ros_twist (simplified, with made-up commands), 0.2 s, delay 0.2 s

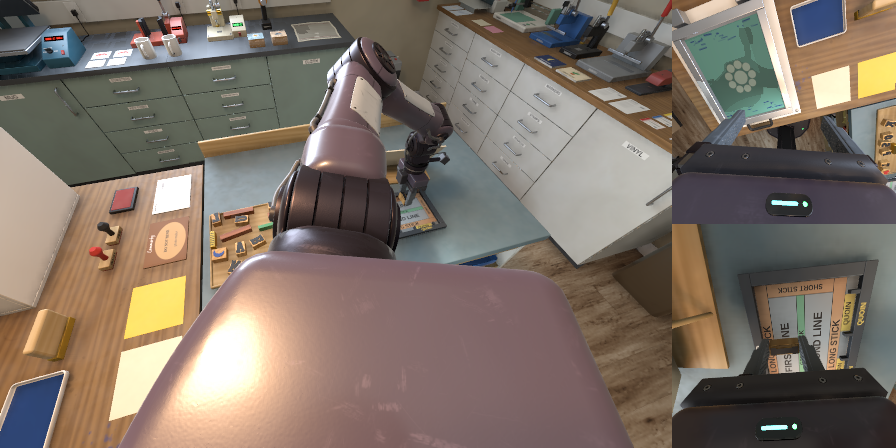R -119 -693 912, 0 1 -100, -35 94 1, 41. L 507 70 1171, 0 0 -100, 0 -100 0, 110. Base. Head -85 53. Camera 60 -77 1561, 5 -59 -80, -100 -9 0

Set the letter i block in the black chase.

right_twist: {linear: {x: 0.001, y: 0.003, z: -0.043}, angular: {x: -0.01, y: 0.00, z: 0.00}}
right_gripper: {position: 0.035}
left_twist: {linear: {x: 0.001, y: -0.002, z: 0.000}, angular: {x: 0.00, y: 0.00, z: 0.00}}
left_gripper: {position: 0.110}
cmd_vel: {linear: {x: 0.000, y: 0.000}, angular: {z: 0.00}}
head: {pan: 0.00, tilt: 0.00}
